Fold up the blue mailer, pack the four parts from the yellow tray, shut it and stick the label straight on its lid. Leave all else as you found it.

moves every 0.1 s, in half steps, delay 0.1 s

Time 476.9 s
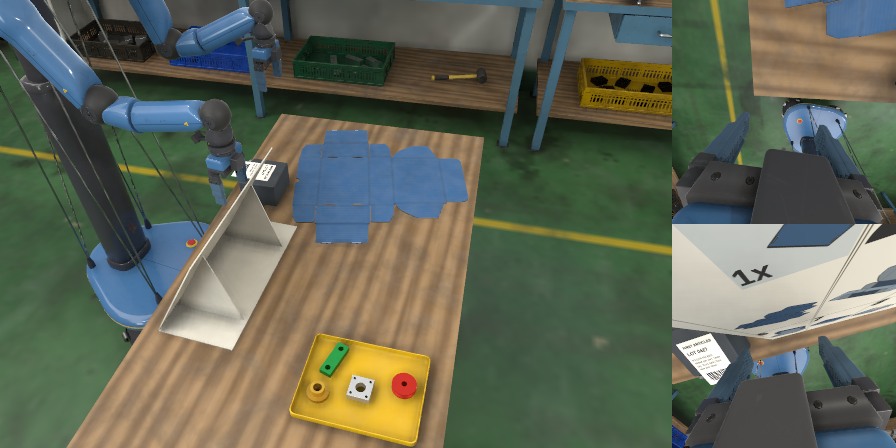C543 R419728526500600500461500408094e342672547 L434719653500600500461500408094e358684658

hold
R486498507499500496500 L491502477498500494500
R466496518495500489500 L481508440494500485500
R454496524491500484500 L471510416492500481500
R449494525493500483500 L468510411493500483500
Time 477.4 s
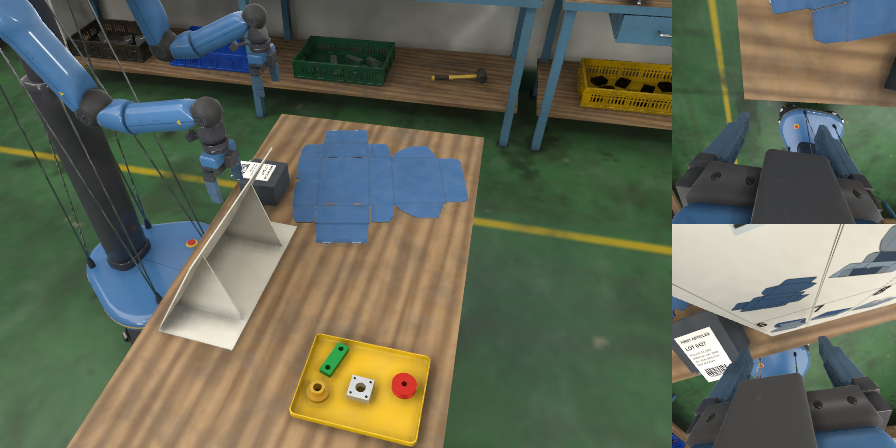C543 R414728528505600498461500408094e336676549 L432720645507600498461501408094e353685658

R449494525493500483500 L469510412491500484500
R452496528493500483500 L471512411491500484500
R453496527493500483500 L473512412491500484500
R455496526491500484500 L473512412491502484500
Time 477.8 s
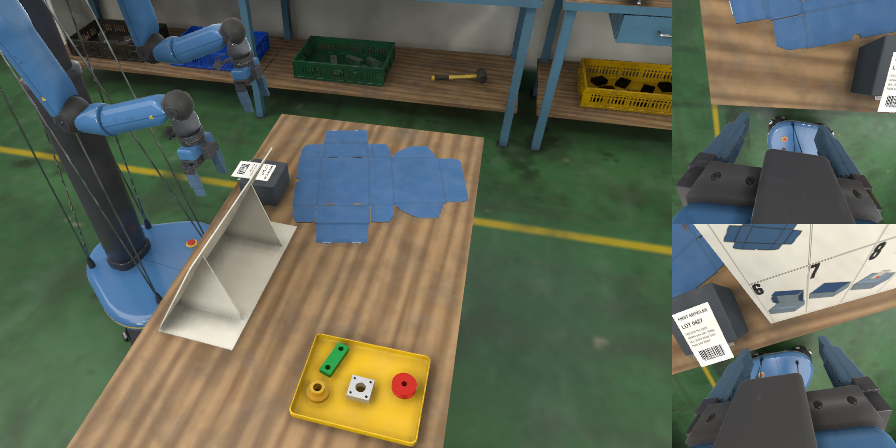C543 R403726534519598492461500408094e318683555 L425723625519598493461501408094e343686657

R453496527491500484500 L472512410491502484500
R450496527494500485500 L471512411491500484500
R464496518497500488500 L477506435493500490500
R485498506 L490502471
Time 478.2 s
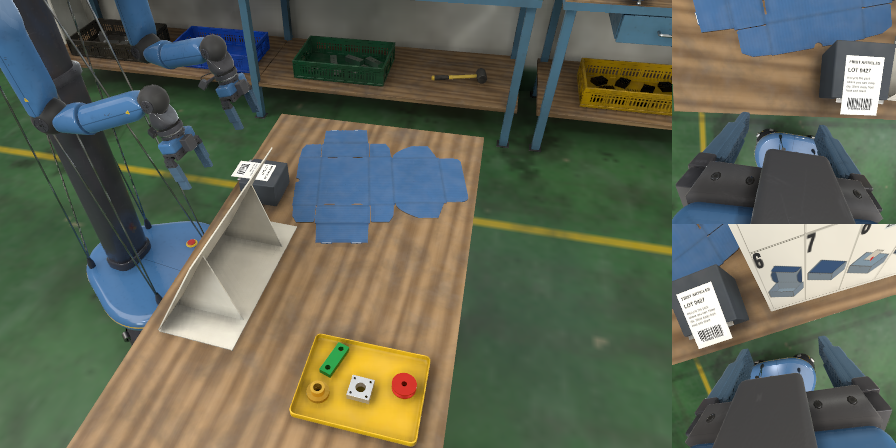C543 R393725539530594487461500408094e300686560 L420725606531594488461501408094e338687659

R498500501 L501500494499500498500
L504502499
hold
hold
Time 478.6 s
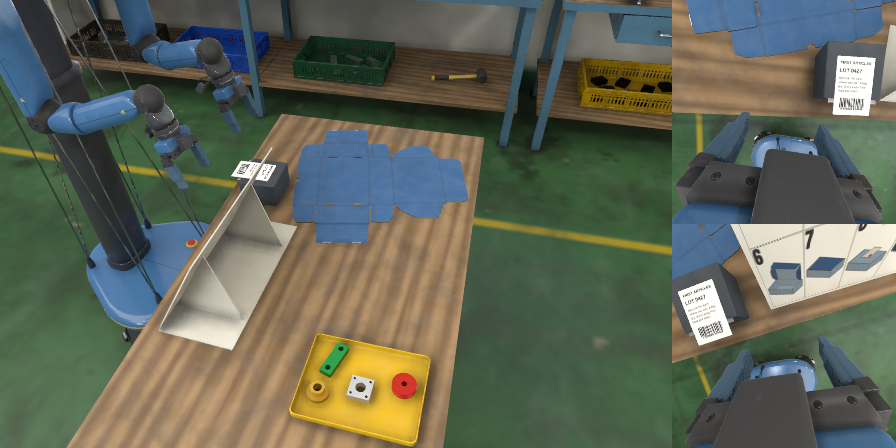C543 R392725540532594487461500408094e296687560 L420725604532594487461501408094e338687659

hold
B501505501
B502514503
B502523505
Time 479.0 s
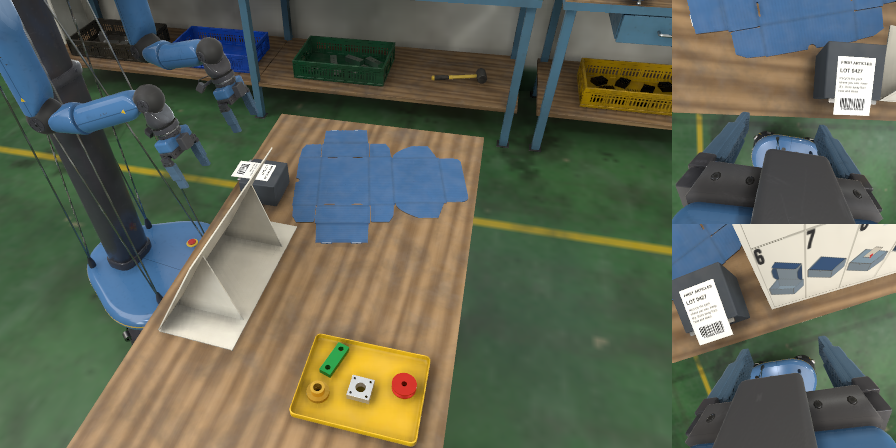C543 R393725541532594487461501408094e297687561 L420725605532594487461501408094e338687660

B503532507
B505540508
B506546509
B506551511
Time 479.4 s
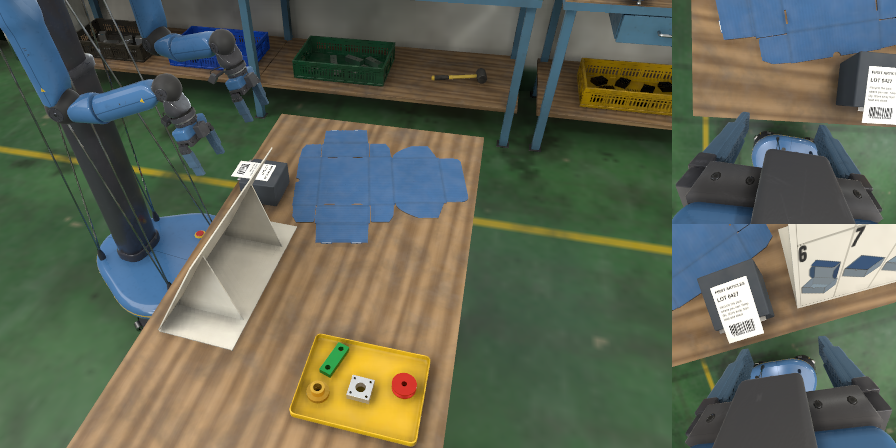C543 R402725557532594488463500407094e305687573 L428725622532594488463501407094e344687672

B506556512
B506560512
B506562513
B507562513
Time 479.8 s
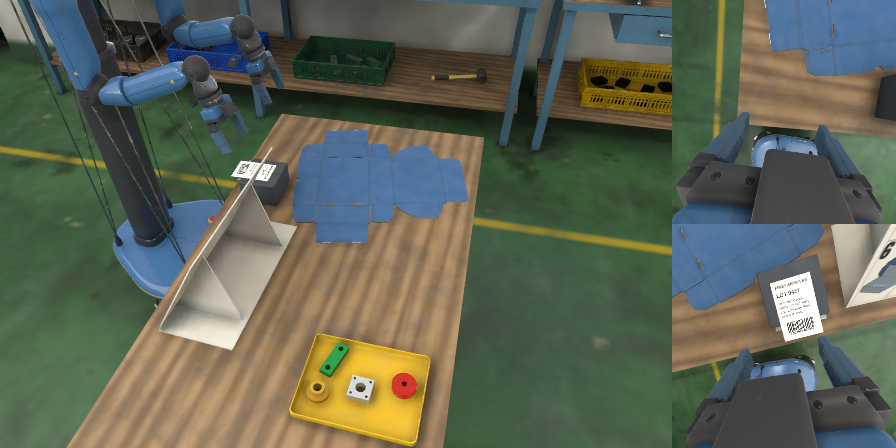C543 R416725582532594489467500406094e318687594 L440725648532594489467501406094e354687695

B507561513
B506559513
B506555512
B506550510
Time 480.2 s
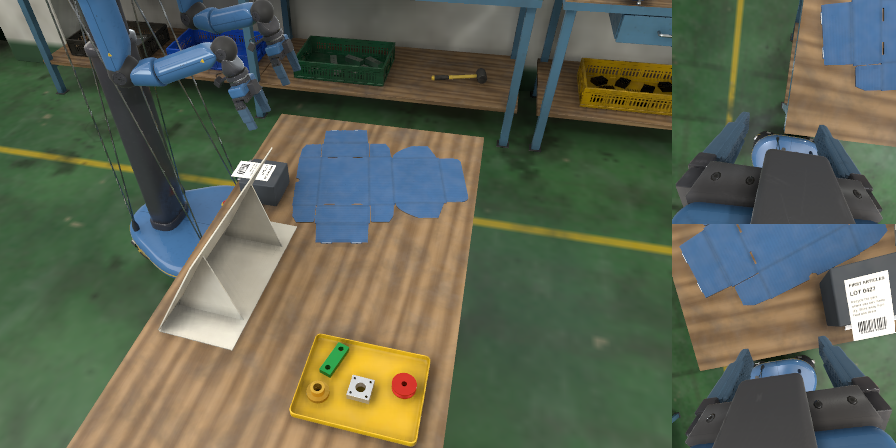C543 R431725611532594490470500404094e332687619 L452725678533594490470500404094e364687721

B505544509
B504538508
B503530506
L498498497500500500500 B502521504
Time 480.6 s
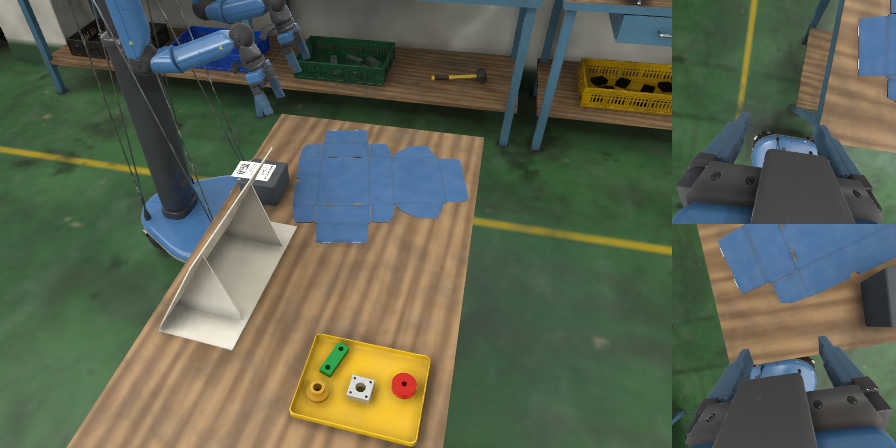C543 R440725631533594491473500404094e342687637 L459725699533594491473500404094e371687741

B501512503
B501505500
B500503495
B500507489
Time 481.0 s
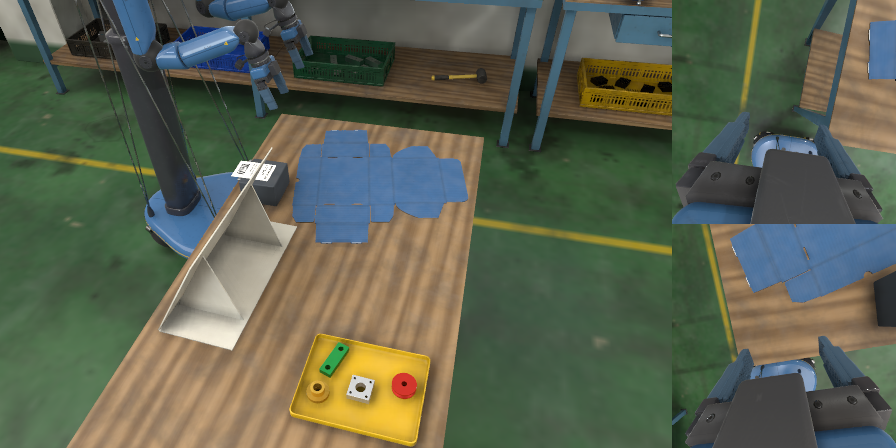C543 R442725636533594491473500404094e344687644 L461725704533594491473500404094e373687747

B500513482
B501518475
B501523469
B501528462
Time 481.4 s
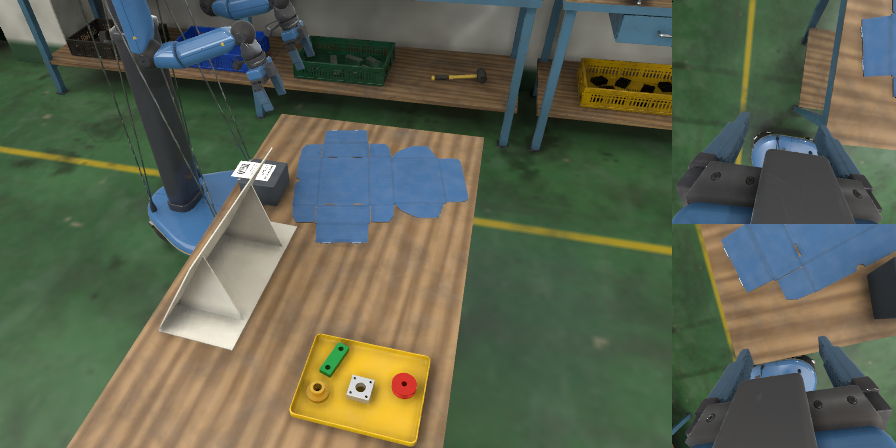C543 R439725635532594489467500405094e343687648 L462725701532594489467500405094e376687750

B501532456
B502535450
B502538445
B502542440
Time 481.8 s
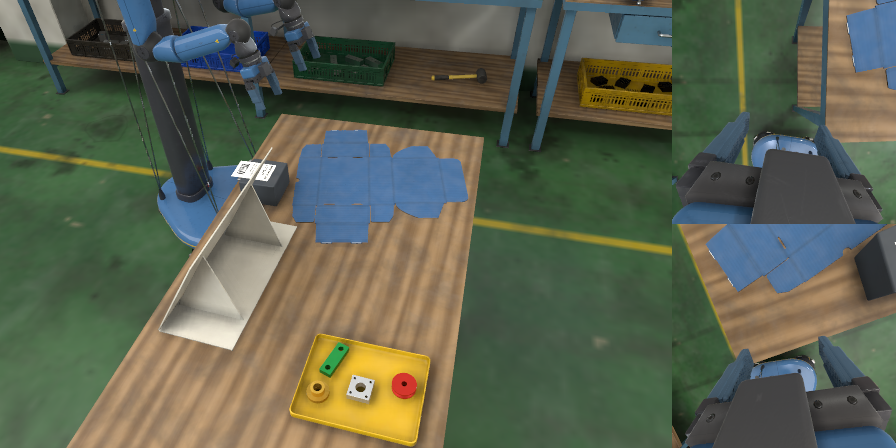C543 R434725635530594485454500411094e340687661 L466725697531594485454500411094e387687757

B503546436
B503549432
B503551428
B504553424
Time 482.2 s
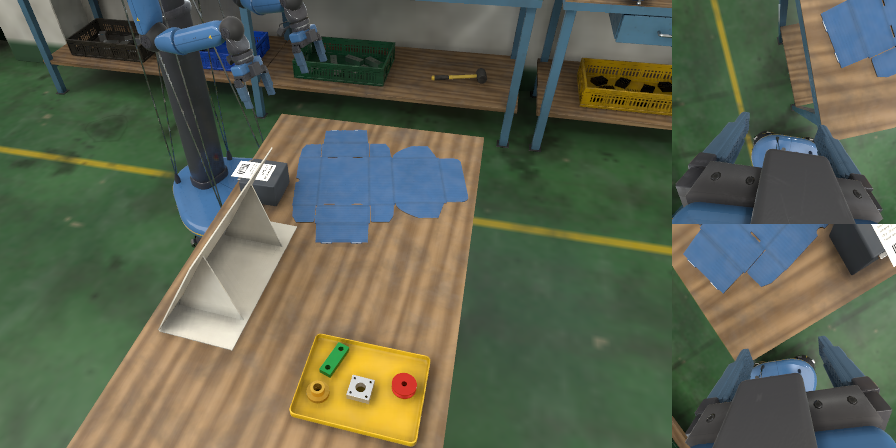C543 R426725637527594479437500422094e340687680 L470725691527594479437500422094e404687765

B505555422
B504557420
B504558418
B505559417
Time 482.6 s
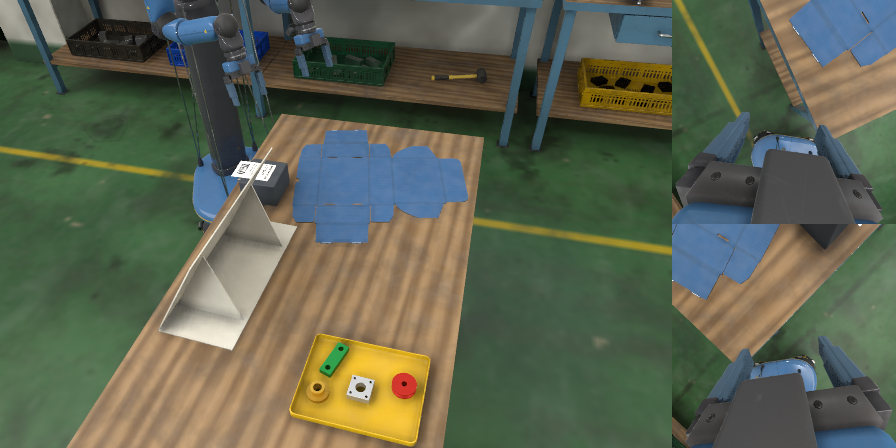C543 R417725640521594473420500439094e344687702 L473725682521594473420500439094e427687770

B505559417
B504559417
B504559417
B505558418
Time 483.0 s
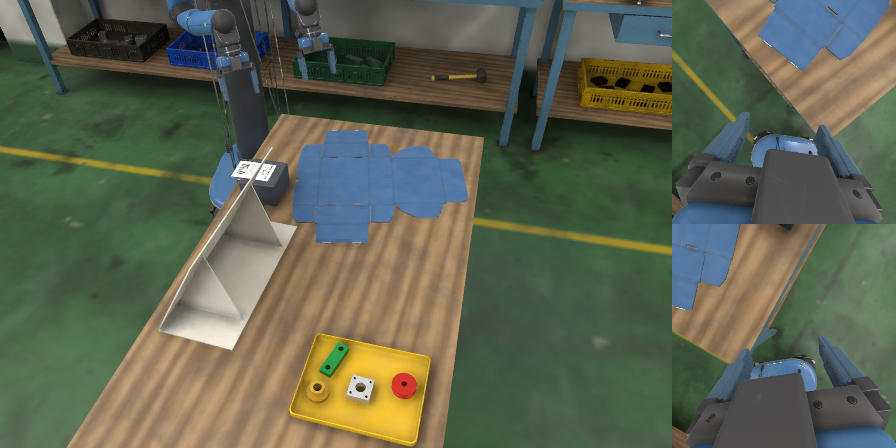C543 R410725646513594469408500462094e354687725 L474725673513594468408500462094e452687769

B505556420
B504554423
B503553425
B503551428
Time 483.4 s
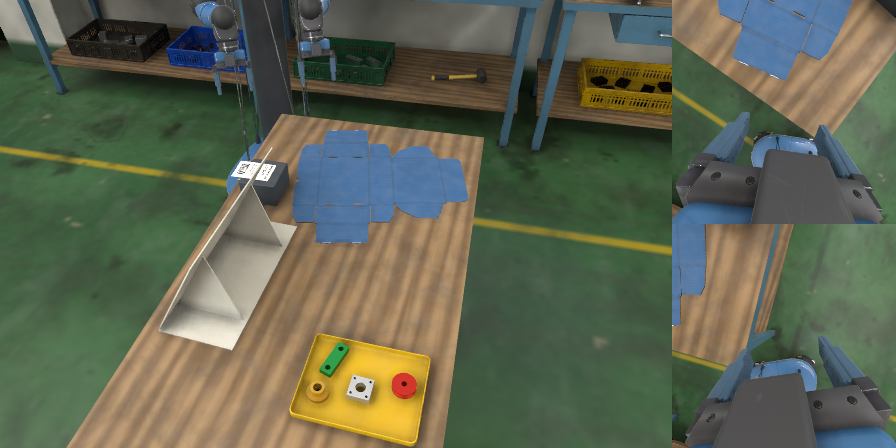C543 R404725653505594466401500485094e369687743 L473725663505594466401500485094e474687762

B503548432
B503545437
B502542441
B502538446
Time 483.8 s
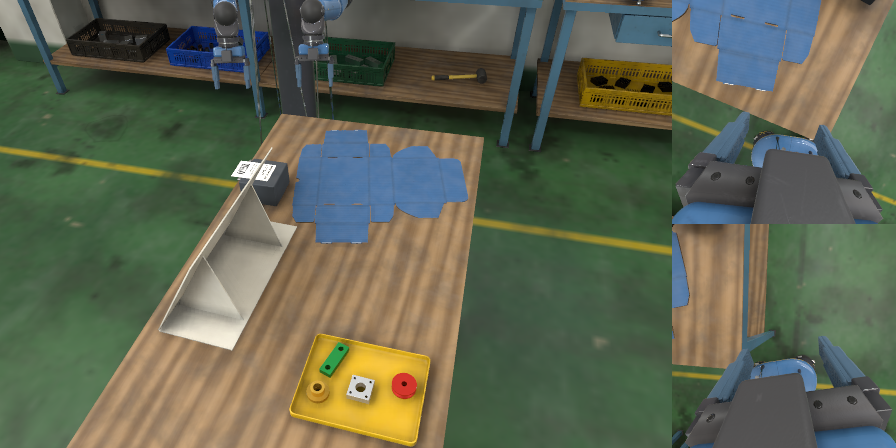C543 R401725660498594466400500505094e385687756 L470725656498594466400500505094e492687752

B501534452
B501530458
B501525464
B501521470
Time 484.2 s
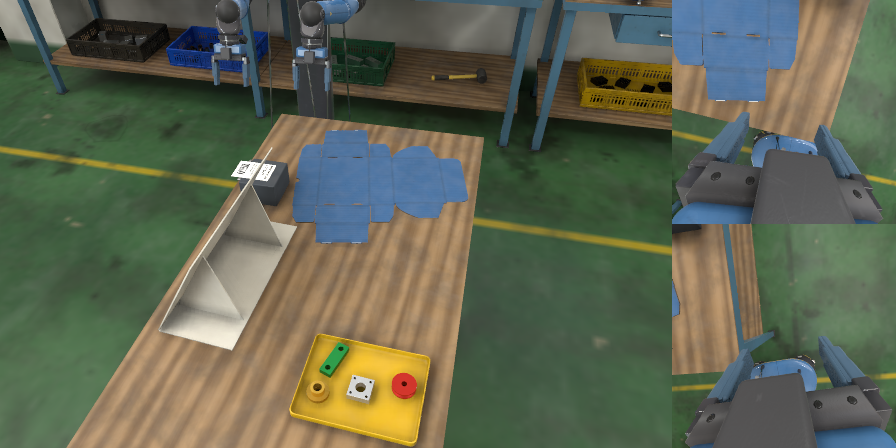C543 R399725665493594467402500520094e398687762 L468725651493594466402500520094e504687743

B500517476
B500512483
B500507490
R498500501
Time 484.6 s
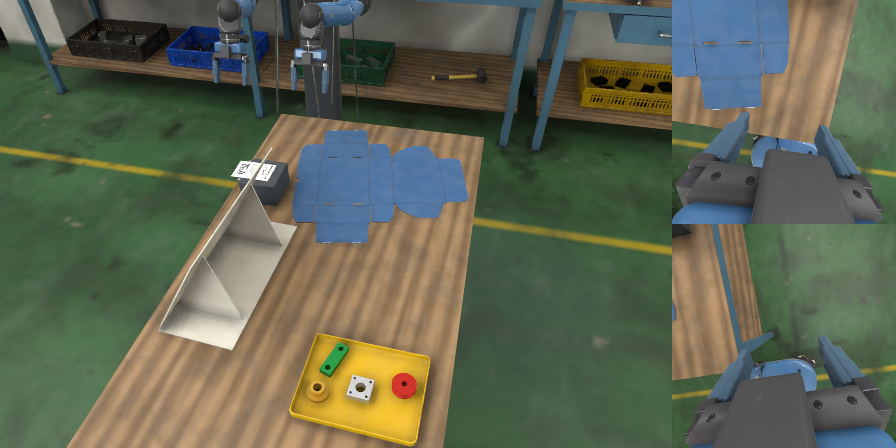C543 R398725668491594467403500526094e405687765 L466725649491594467403500526094e509687738

B500503499
B500507500
B500513500
B500517500
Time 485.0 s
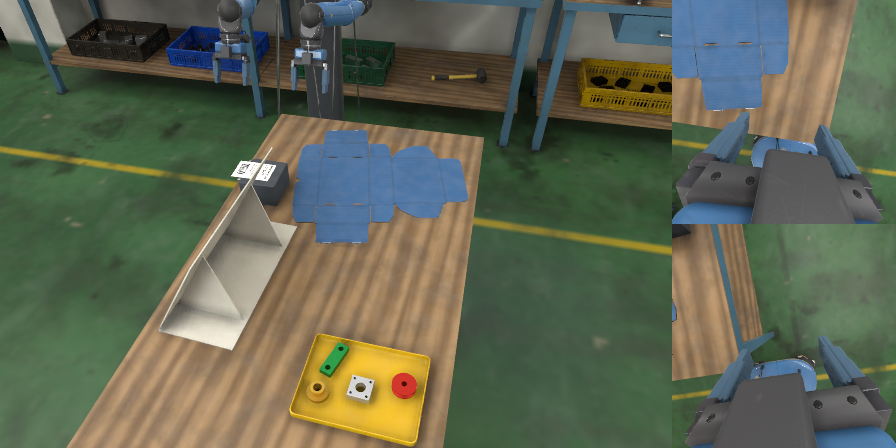C543 R399725668492594467404501526094e407687765 L467725649491594467404501526094e510687737

B500522500
B500527501
B500531501
B500534500
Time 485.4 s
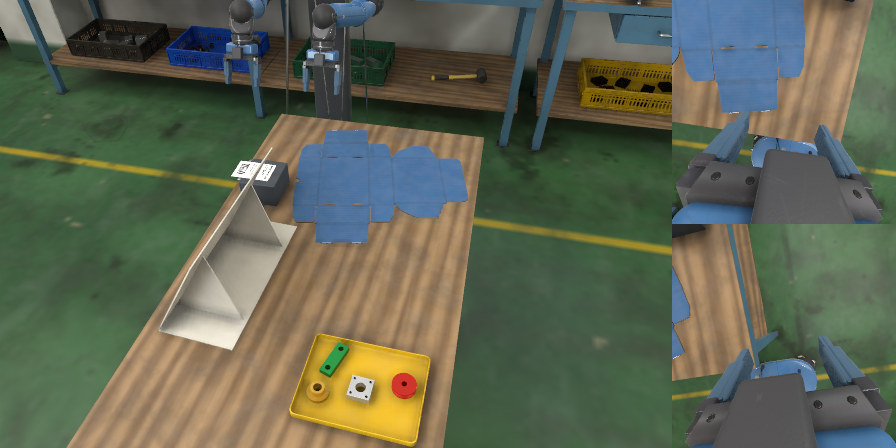C543 R410725664491594467404500526094e416687762 L478725646491594467404500526094e519687734

B500538500
B500542500
B500546500
B500549500
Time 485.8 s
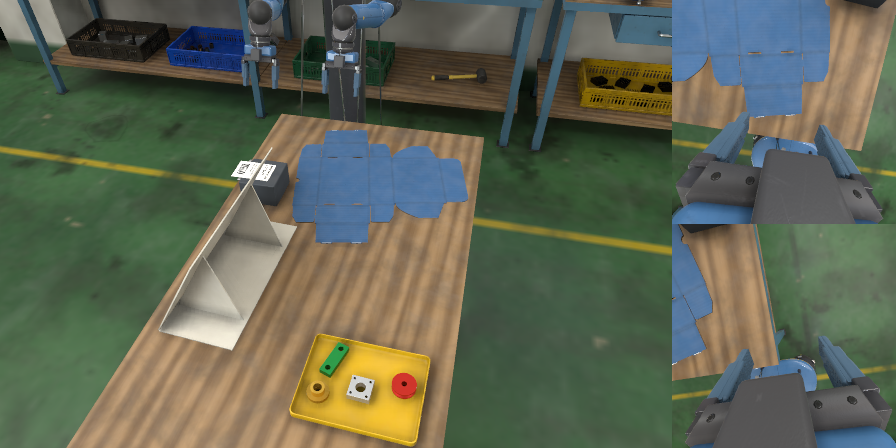C543 R427725660491594467404500526094e432687758 L494725642491594467404500526094e535687730

B500552500
B500555500
B500557500
B500559500
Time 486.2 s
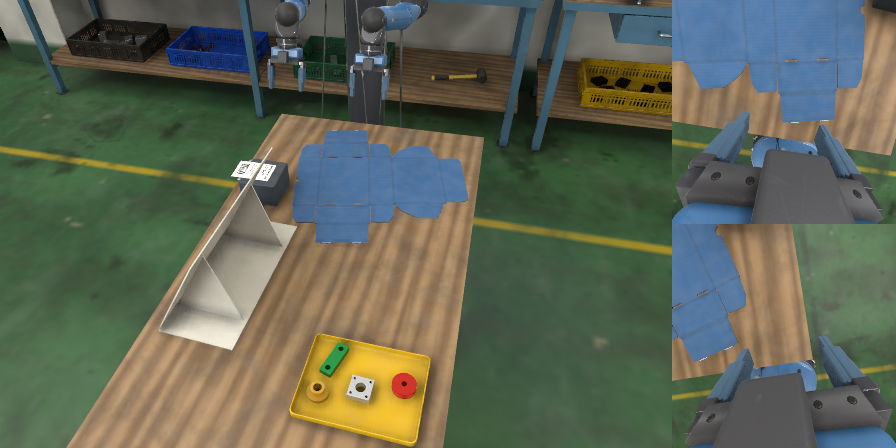C543 R450725654491594467404500526094e454687752 L517725635491594467404500526094e557687724

B500560500
B500561500
B500562501
B500563501
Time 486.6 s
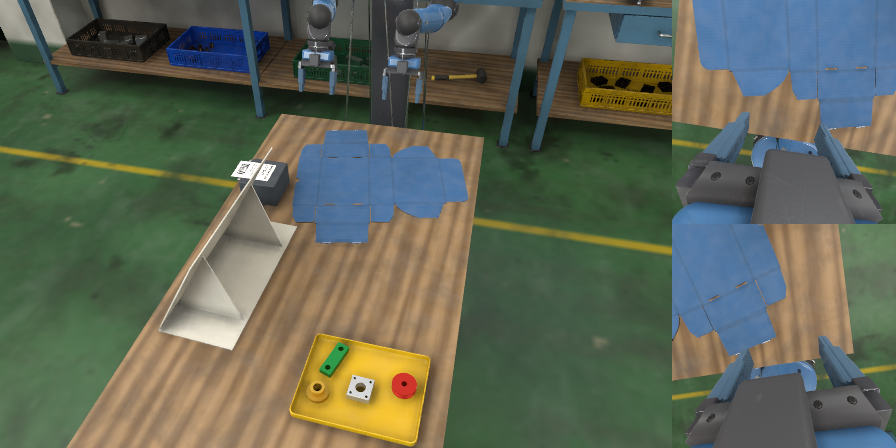C543 R476725647491594467404500526094e480687745 L543725628491594467404500526094e583687717

B500563500
B500562500
B500561500
B500560500
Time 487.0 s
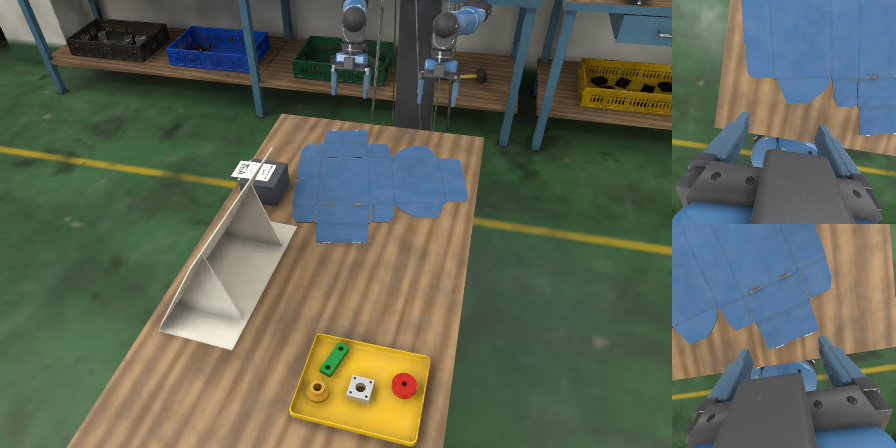C543 R503725639491594467403500526094e506687738 L570725621491594467403500526094e610687710

B500559500
B500557500
B500555500
B500553500
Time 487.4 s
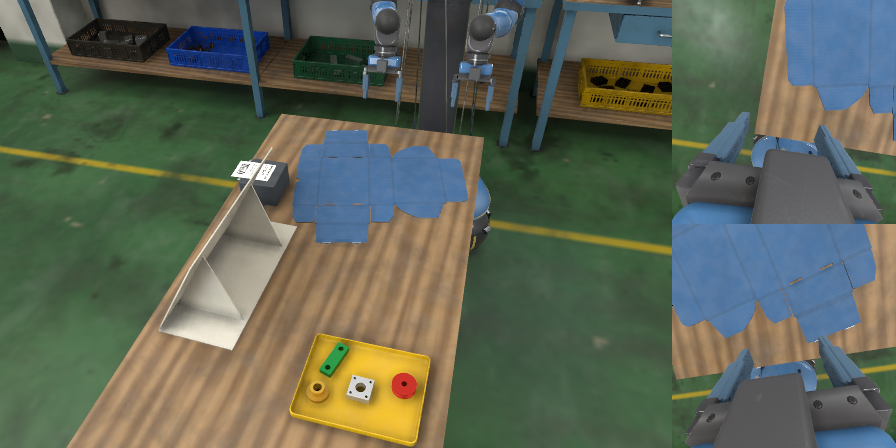C543 R527725632491594467403500526094e532687731 L595725614491594467404500526094e635687703

B500550500
B500546500
B500542500
B500539500
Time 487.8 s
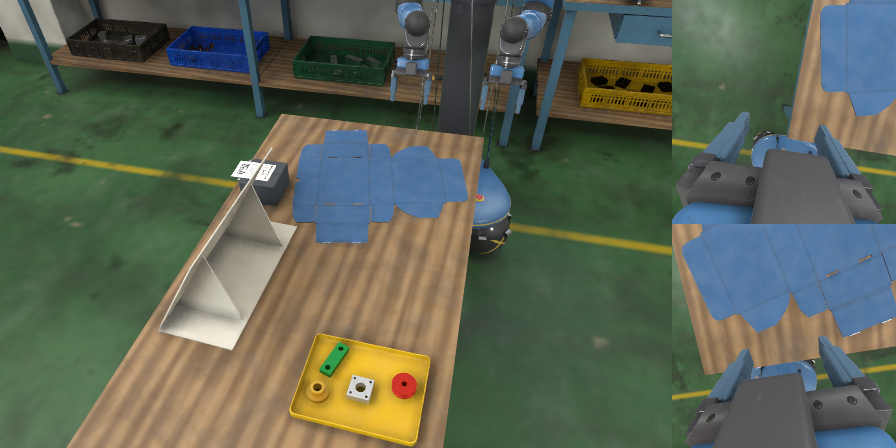C543 R548725627491594467403500526094e553687725 L616725608491594467404500526094e656687697

B500536500
B500531501
B500527501
B500523500
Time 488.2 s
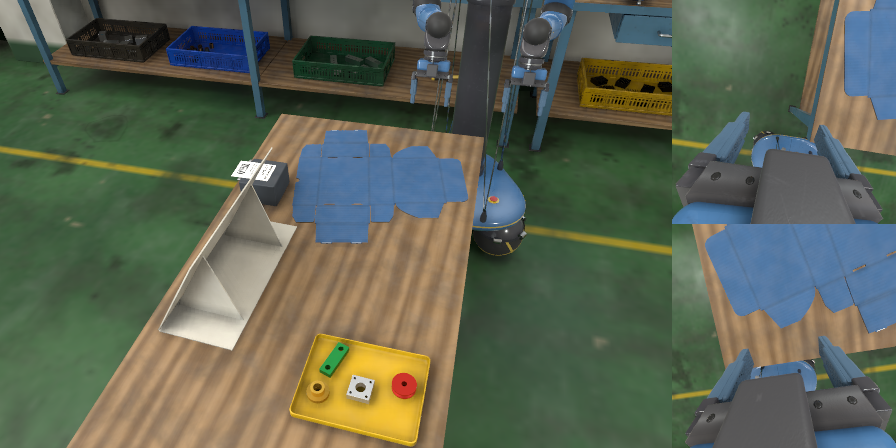C543 R563725623491594467403500526094e568687721 L631725605491594467403500526094e672687693

B500518500
B500513500
B500508500
hold
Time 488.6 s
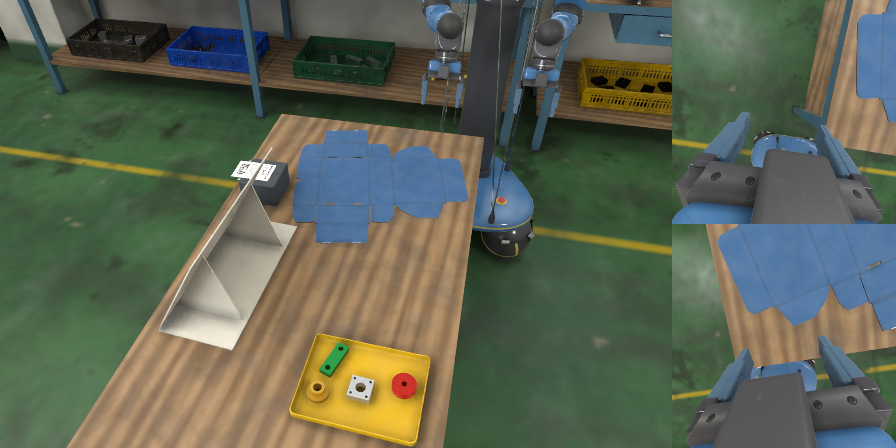C543 R570725621491594467403500526094e576687719 L638725603491594467403500526094e680687691

hold
hold
hold
hold
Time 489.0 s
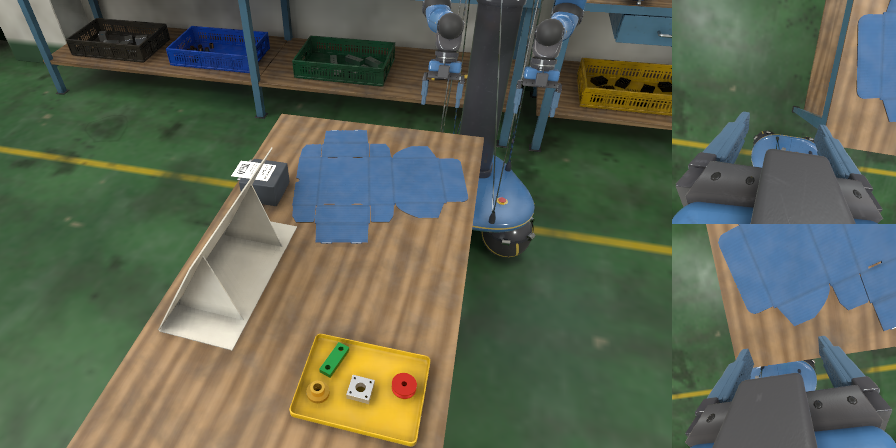C543 R570725621491594467403500526094e577687718 L637725603491594467403500526094e681687691

hold
B500501499
B500504494
B500509488
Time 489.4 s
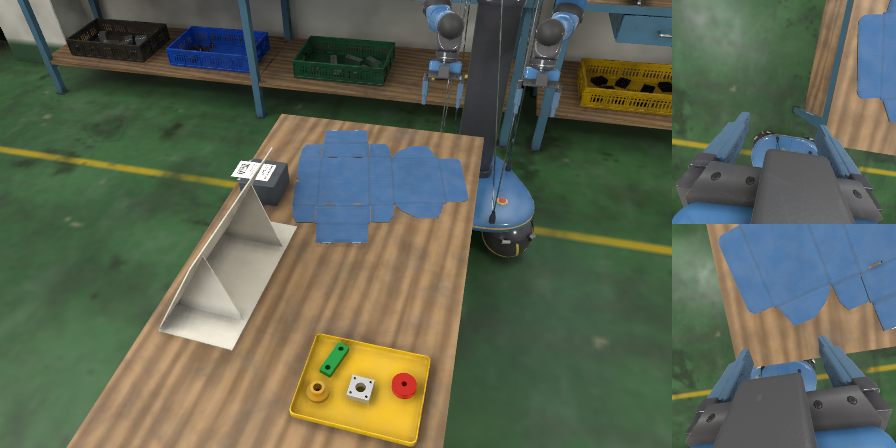C543 R570725621491594467404500526094e577687718 L638725603491594467404500526094e681687691

B500514481
B500519474
B501524468
B501529462
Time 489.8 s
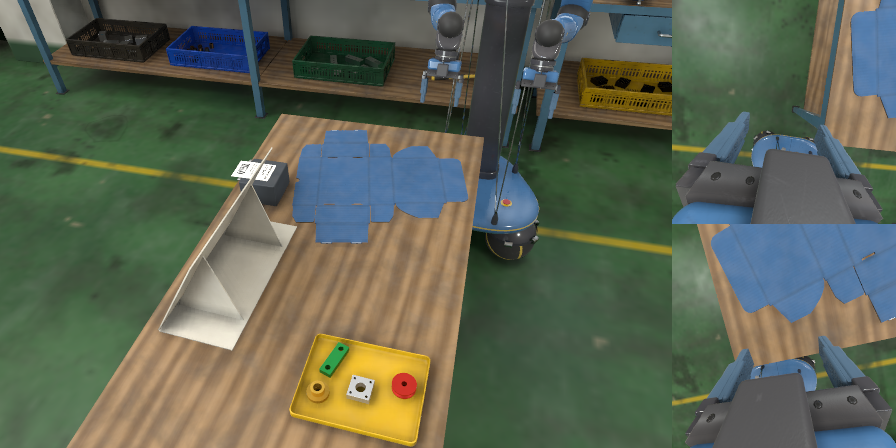C543 R569725624489594468405500533094e582687720 L636725601489594468406500533094e684687687

B501533455
B502536450
B502540445
B502544439
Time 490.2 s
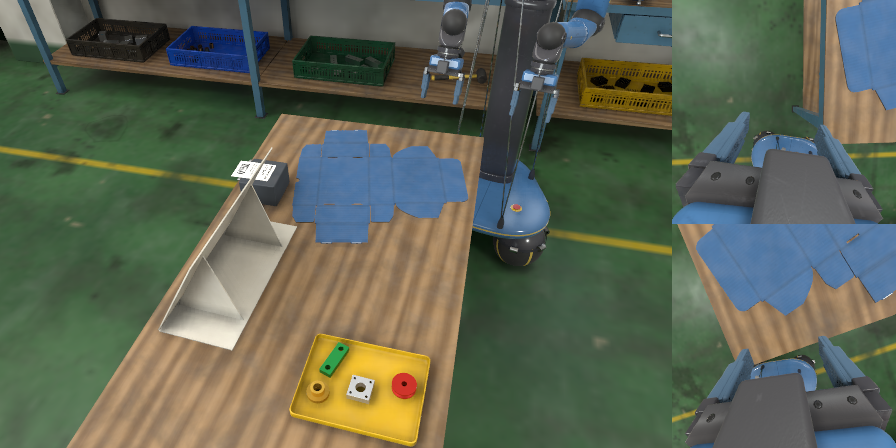C543 R570725629485594470411500546094e596687722 L632725597485594469411500546094e692687676

B503548434
B504551431
B503554428
B503555424
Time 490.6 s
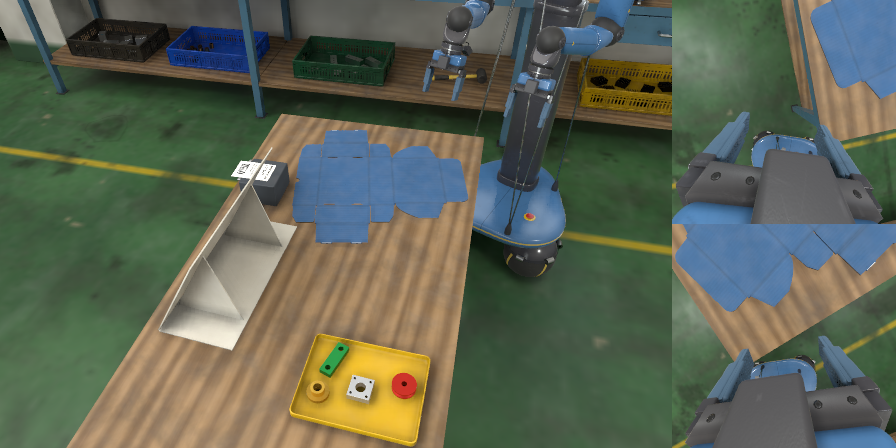C543 R572725637479594473422500563094e615687723 L626725592479594473422500563094e700687658

B504557421
B505559419
B504560418
B504560418
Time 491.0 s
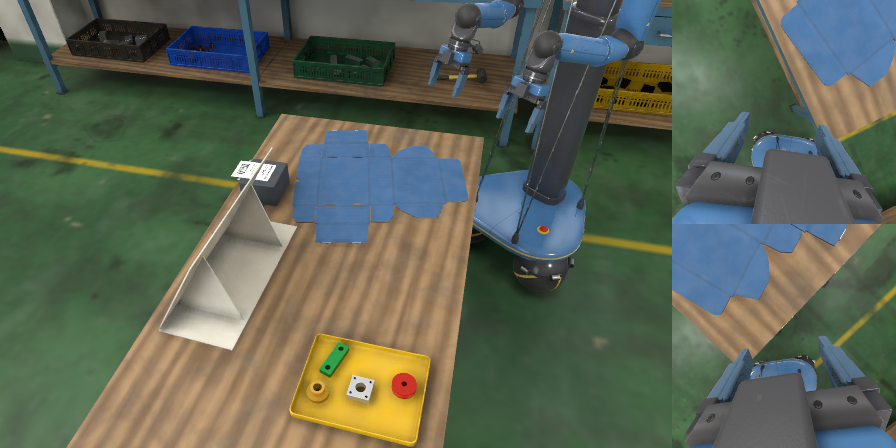C543 R576725645473594479440500580094e639687718 L618725589473594479440500580094e706687635

B505561417
B505561417
B504560417
B504559419
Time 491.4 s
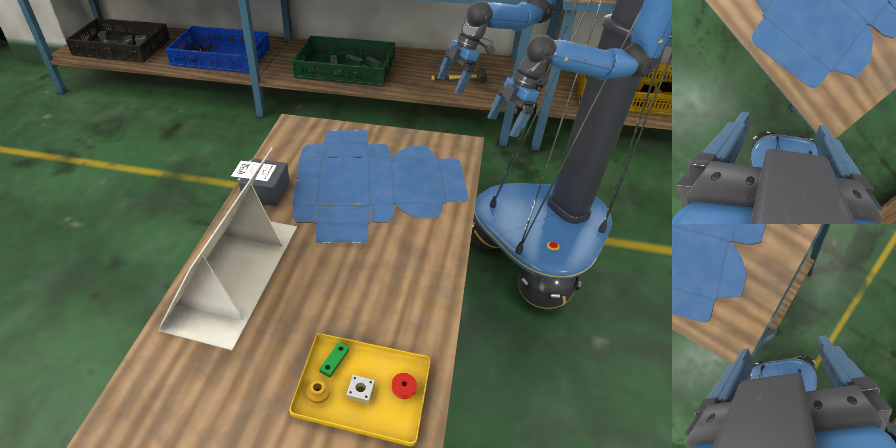C543 R583725652468594487462500593094e662687707 L609725587468594487462500593094e706687609

B504558421
B504556423
B504554426
B503551430
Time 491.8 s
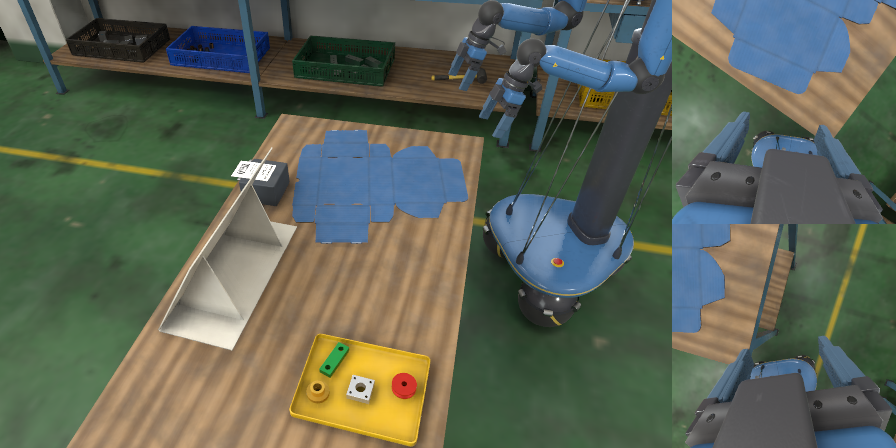C543 R590725657466594495485500599094e680687691 L600725588466594495485500599094e699687586

B503548434
B502545438
B502542443
B502538448
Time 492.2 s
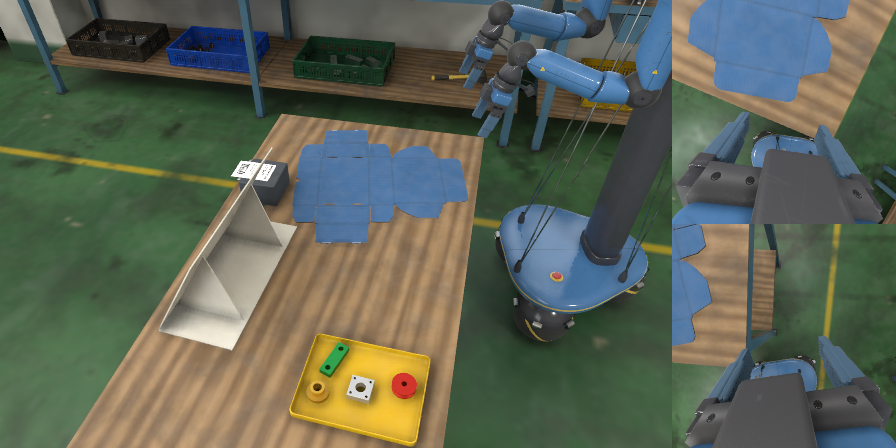C543 R597725660466594502505500600094e692687675 L593725590466594502505500600094e689687568

B502534454
B501529460
B500525466
B500520472
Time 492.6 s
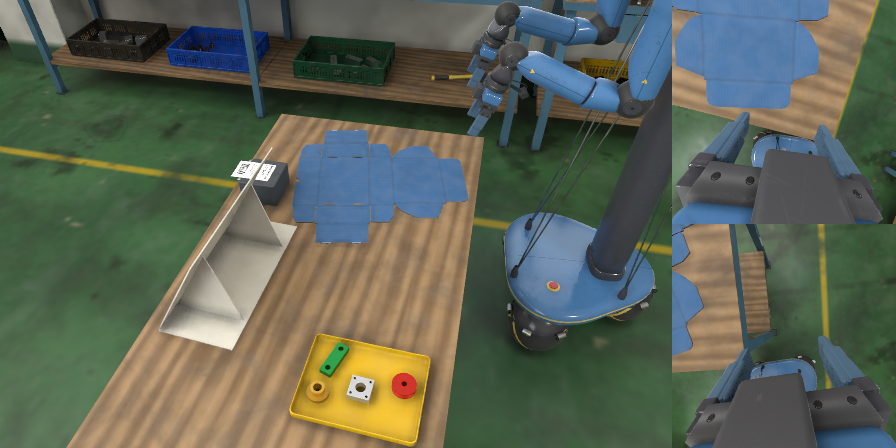C543 R601725660467594506519500598094e699687662 L588725592466594506519500598094e680687557

B500515479
B500510485
B500506492
B500505499
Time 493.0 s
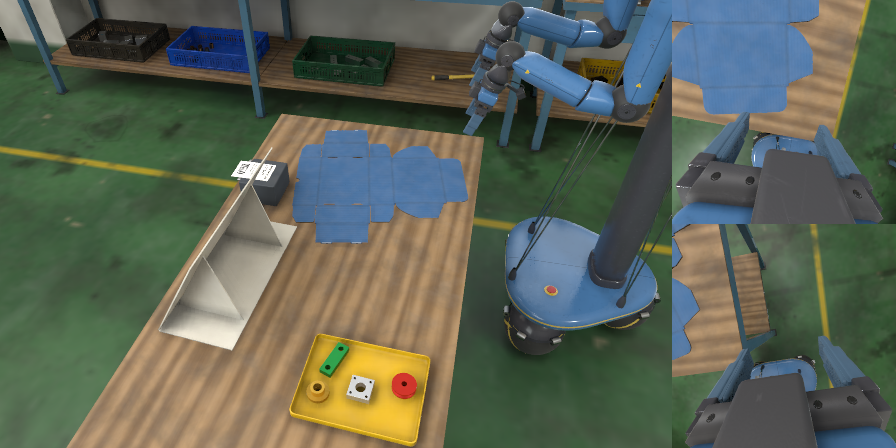C543 R604725661467594508525500597094e701687656 L587725593467594508525500597094e676687552

B501512504
B503525507
B505538510
B506547512
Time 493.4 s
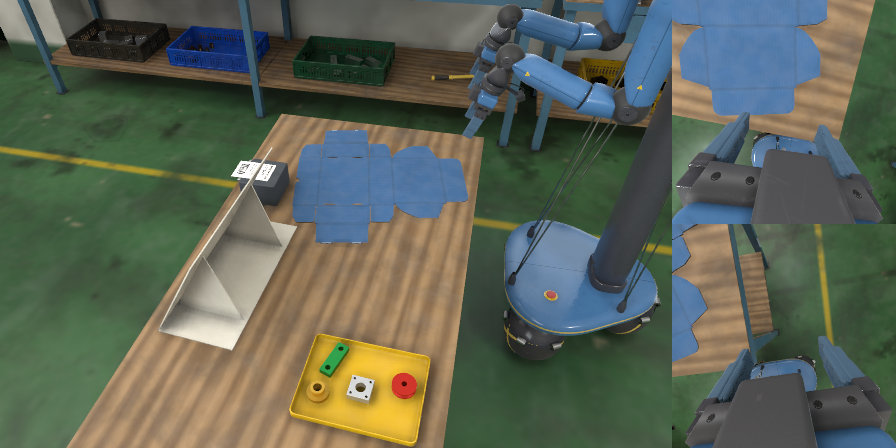C543 R601725654466594507523501597094e699687650 L585725586466594507523501597094e674687546

B506553513
B506555514
B506554514
B506548513
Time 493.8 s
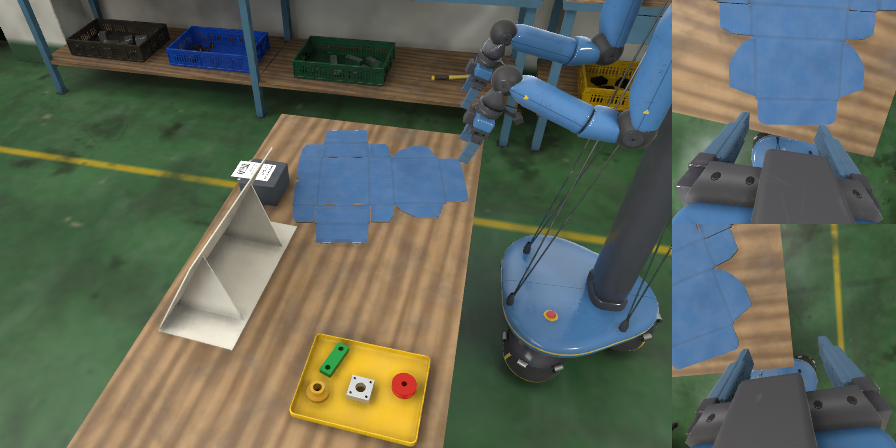C543 R590725625467594507519500598094e689687629 L576726557467594507519500598094e668687524

B505540511
B504530508
B502518505
hold
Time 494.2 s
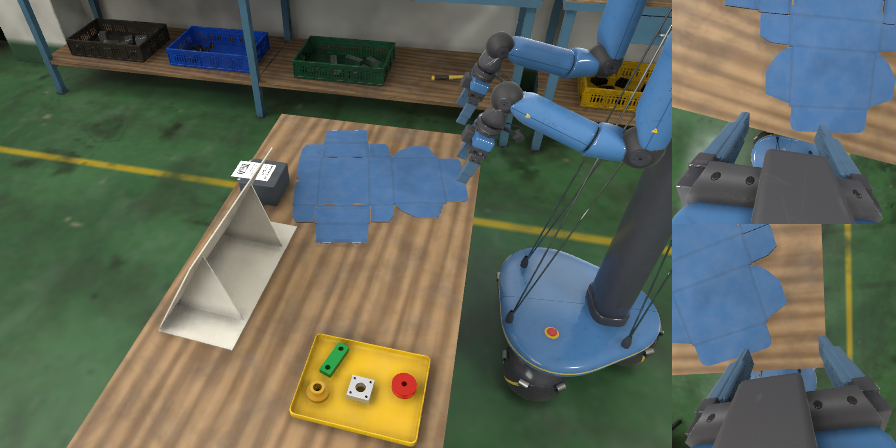C543 R583725606466594506516500599094e681687611 L572725537466594506516500599094e664687505

hold
hold
hold
hold
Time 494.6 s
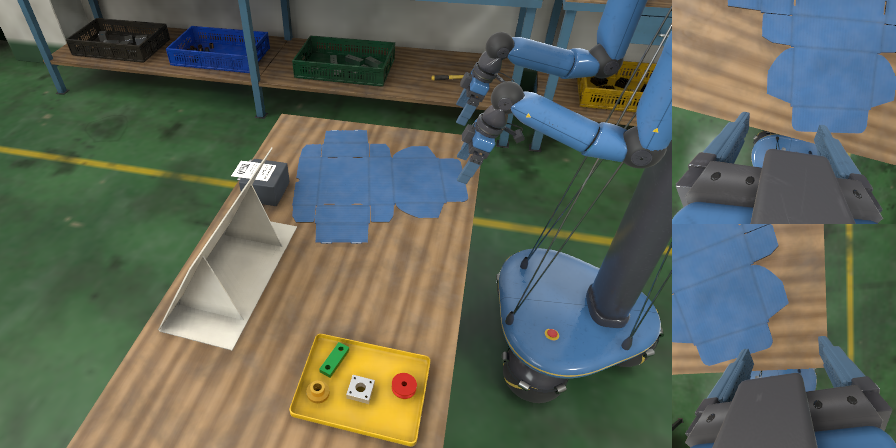C543 R584725607466594505516500599094e681687609 L572725538466594505516500599094e664687504

hold
hold
hold
hold
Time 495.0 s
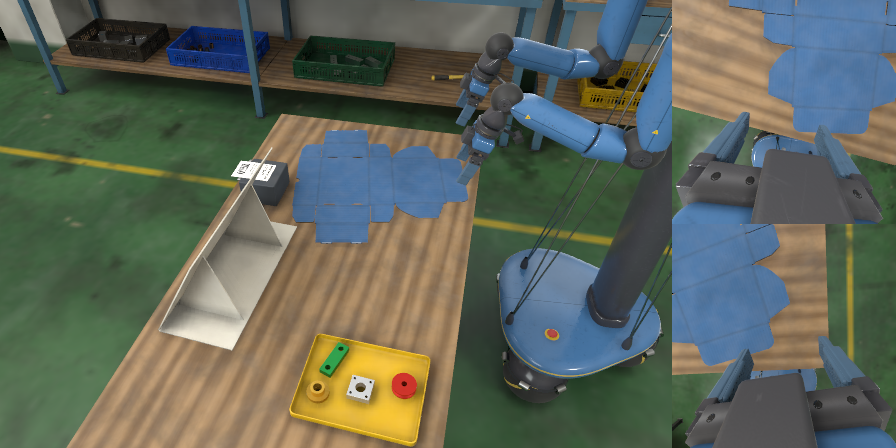C543 R583725606466594506516500599094e681687609 L572725537466594506516500599094e664687504

hold
B504500500
B511502500
B519503500
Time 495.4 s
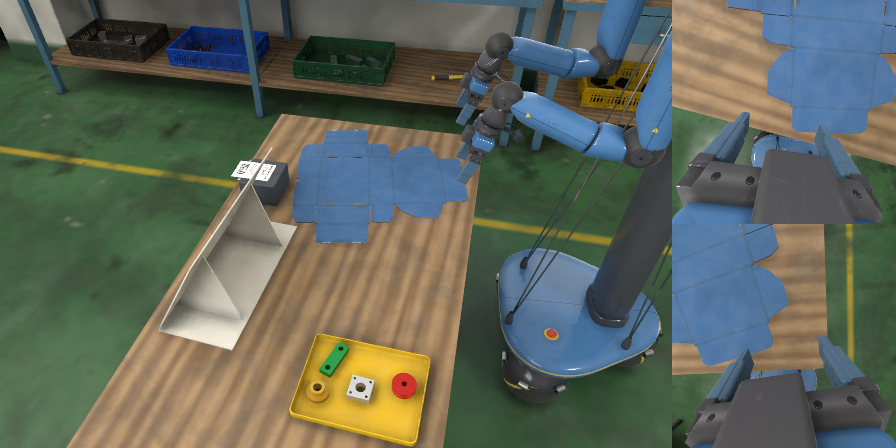C543 R583725607466594505516500599094e680687609 L571725538466594505516500599094e663687504

B526504500
B531504501
B532504501
B530503500
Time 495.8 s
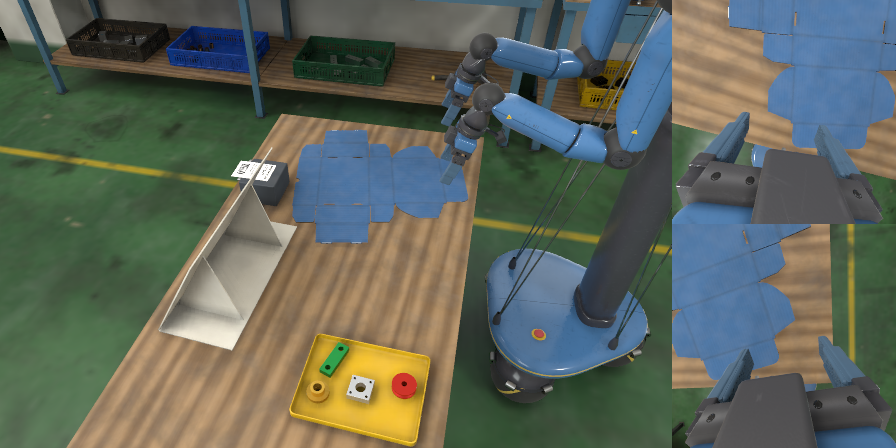C543 R570725607466594505516500599094e670687610 L559725537466594505516500599094e653687504

B525503500
B519503500
B511502500
hold
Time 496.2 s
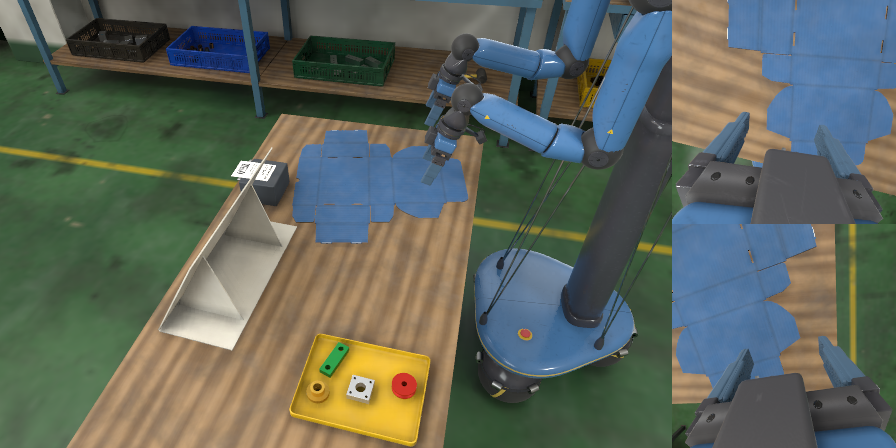C543 R559726607467594505516500599094e658687610 L548725538467594505516500599094e641687504

hold
hold
hold
hold
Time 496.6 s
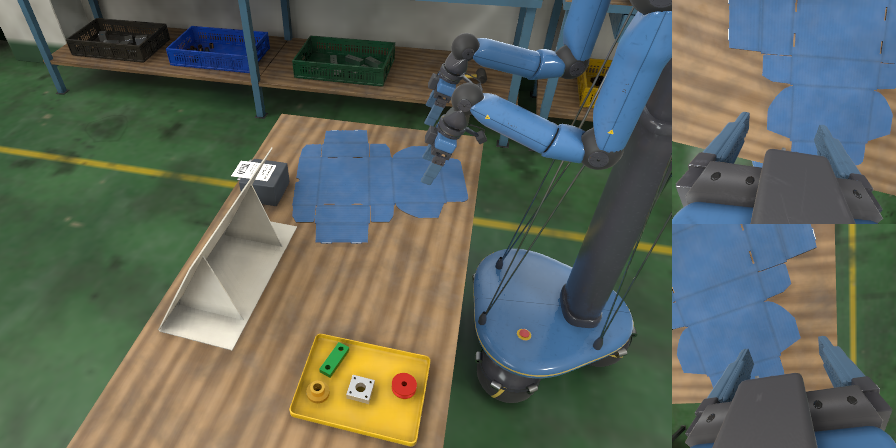C543 R560725607466594505516500599094e657687610 L549725538466594505516500599094e640687504

hold
hold
hold
hold
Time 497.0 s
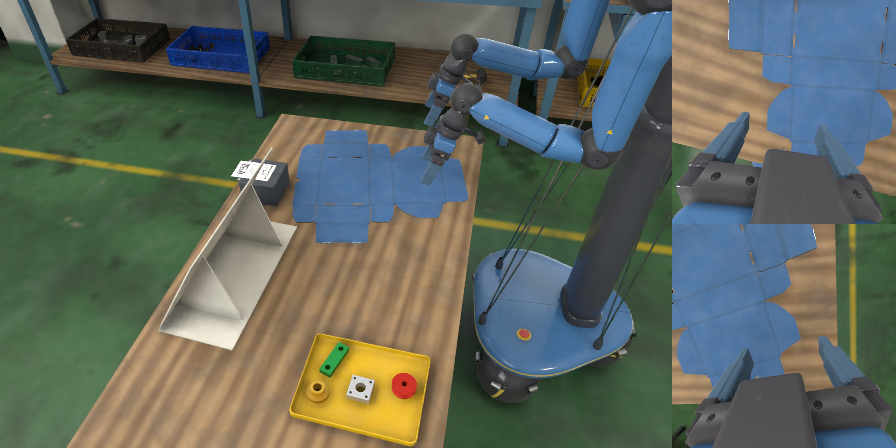C543 R559725607466594505516500599094e657687610 L548725538466594505516500599094e640687504

hold
R500508500e500508500 L500508500e500508500
R500524500e500524500 L500524500e500524500
R500540500e500538500 L500540500e500538500
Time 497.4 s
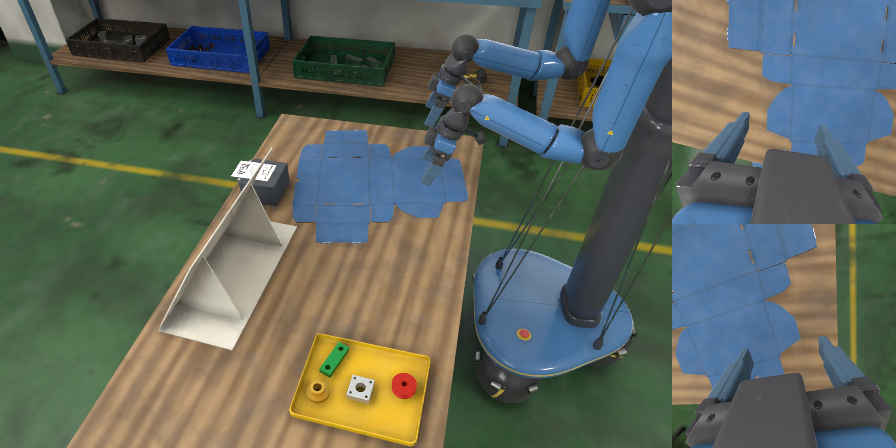C543 R560727607466594505516500599094e657687610 L548727538466594505516500599094e640687504

R500548500e500542500 L500548500e502542499
R500550500e503542501 L500550500e502542499
R500544500e500540500 L500544500e500540500
R500538500e500540500 L500538500e500540500
